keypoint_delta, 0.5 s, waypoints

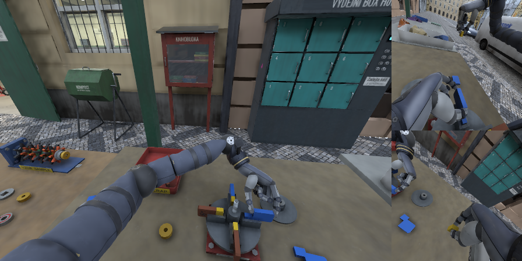R 447 288 173, 0 100 0, 14 0 99, 0, tips 15 37 124, 17 58 125, 7 45 63, -10 43 56, -22 42 51. L 194 414 275, -13 59 -80, -99 -4 13, 32, tips 17 -15 124, 17 -79 126, 6 -45 63, -10 -43 56, -22 -41 51. Base. Camera 1342, 0 48 88, 100 0 0

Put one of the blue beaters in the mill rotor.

R500500500499499495500499504t504524490i505473486r500499500l500500500 L501510500515501498484500502t504463489i502537489m500501501r500500500l500500500 B500500500
